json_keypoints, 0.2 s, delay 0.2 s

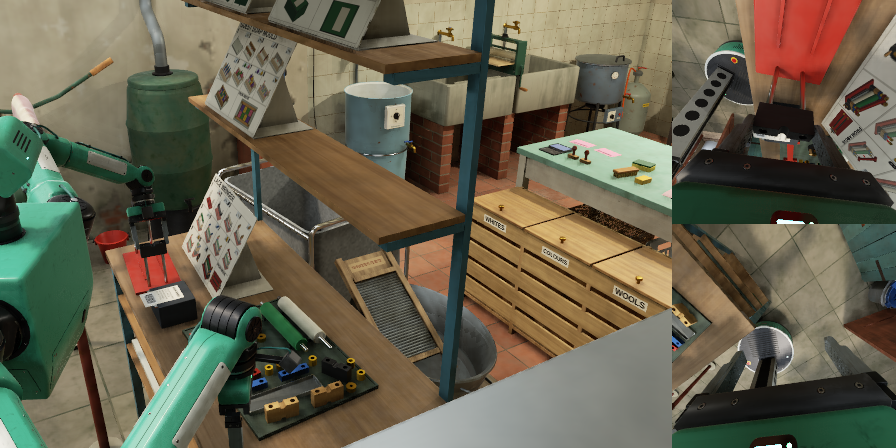R 505 -279 1186, 0 0 -100, 0 -100 0, 110. L 138 706 1023, 17 -44 -88, 93 38 -1, 79. Base. Camera 621 -1097 1957, 5 90 -44, 100 -5 0
{"right": {"points": [505.5, -279.1, 1305.9, 505.3, -214.2, 1185.9, 505.3, -344.2, 1186.0]}, "left": {"points": [117.9, 759.3, 1128.5, 184.2, 724.6, 1022.4, 92.5, 687.3, 1023.5]}, "base": [0.0, 0.0, 0.000]}

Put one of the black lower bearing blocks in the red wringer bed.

{"right": {"points": [505.5, -278.1, 1306.2, 505.4, -213.1, 1186.2, 505.4, -343.1, 1186.2]}, "left": {"points": [117.7, 759.3, 1048.6, 179.7, 723.1, 942.6, 97.3, 688.8, 943.7]}}
